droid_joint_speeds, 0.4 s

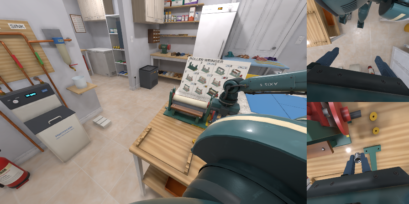R joints 46 125 -73 113 -74 62 56, 194 -569 115, 0 0 -100, -93 -37 0, 18. L joints 153 38 -101 113 -34 98 -106, 260 124 419, 0 0 -100, 0 100 0, 110. Torso joints 385. Base. Head -39 34. Camera 98 -55 511, 64 -51 -57, -62 -78 0

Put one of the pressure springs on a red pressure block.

[-0.18, -0.58, 0.81, -0.44, -0.09, 0.63, 0.30, 0.92, 0.00, 0.00, 0.00, -0.01, 0.00, 0.00, 0.00, 0.00, -0.002, 0.000, 0.000, 0.000, 0.00, 0.00]
